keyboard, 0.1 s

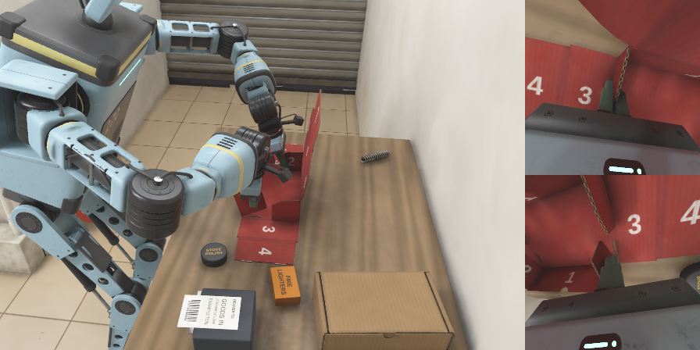R -19 741 927, 2 98 22, -10 22 -97, 0. L 77 781 1153, 35 94 -3, -10 0 -100, 2. Base. Camera 799, 0 58 82, 100 -1 0

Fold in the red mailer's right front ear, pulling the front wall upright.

R> a5 f6 w12 i1 L> x2
